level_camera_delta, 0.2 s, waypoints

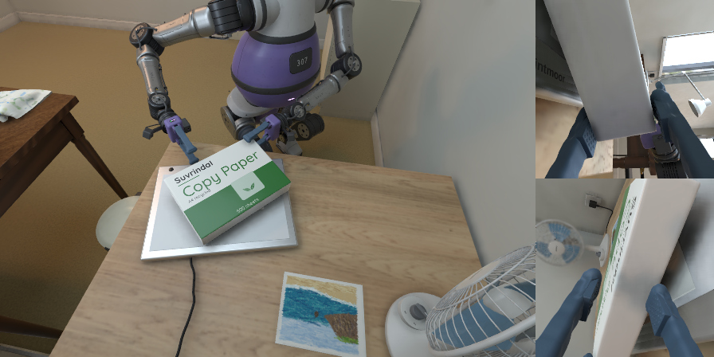R -224 574 528, 58 23 -78, -14 97 18, 46. L -54 601 601, -74 7 -67, 4 -99 -15, 51. Camera 1298, 1 80 61, 100 -1 0

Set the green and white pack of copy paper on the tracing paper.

R500496500502501501484 L499507502500501497490
